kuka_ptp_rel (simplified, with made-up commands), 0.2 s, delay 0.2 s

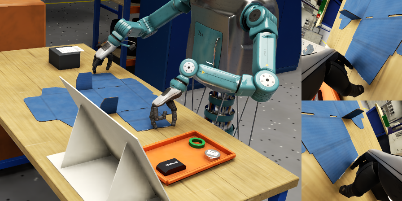R joints 35 42 -35 112 21 -85 25, 508 -292 18, -5 -29 -96, 99 14 -9, 36, tips 15 12 124, 15 82 125, 6 44 74. L joints 40 45 -39 107 27 -78 22, 528 302 18, -3 29 -96, -97 21 10, 35, tips 15 -12 124, 15 -81 125, 6 -44 74. Torso joints 269. Base. Camera 1393 1544 765, -49 -77 -40, -86 50 9

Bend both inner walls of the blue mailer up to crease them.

R: PTP_REL {A1 -0.75, A2 0.75, A3 2.11, A4 -0.37, A5 3.67, A6 1.69, A7 -0.22}
R: GRIP(35.5)
L: PTP_REL {A1 -0.56, A2 0.59, A3 1.86, A4 -1.02, A5 3.69, A6 1.63, A7 -0.26}
L: GRIP(35.8)
L: SET_index({index_x 0.9, index_y -1.1, index_z 0.6})
